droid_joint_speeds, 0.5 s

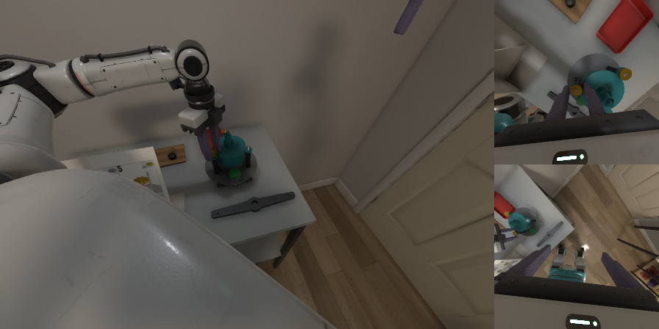R joints 147 -3 -124 45 153 -110 42, 439 -31 1335, 0 0 -100, 0 -100 0, 128. L joints 96 76 -90 117 94 -95 140, 384 355 997, 0 0 -100, 99 16 1, 37. Torso joints 396. Base. Head 35 48. Camera 135 45 1363, 55 38 -74, 57 -82 0

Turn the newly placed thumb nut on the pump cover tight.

[0.00, 0.00, 0.00, 0.00, 0.00, 0.00, 0.00, 0.00, -0.02, -0.01, 0.02, 0.00, 0.00, -0.01, 0.38, 0.89, 0.000, 0.000, 0.000, 0.000, 0.00, 0.00]
